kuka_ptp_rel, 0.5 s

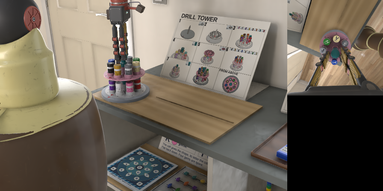R joints -24 16 34 90 0 40 -95, 545 231 175, 0 0 -100, -87 -49 0, 43. Torso joints 305. Base. Camera -297 -745 550, 64 66 -40, 71 -71 -5

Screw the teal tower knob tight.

PTP_REL {A1 -0.10, A2 0.24, A3 -0.08, A4 -0.18, A5 -0.29, A6 0.10, A7 -57.85}
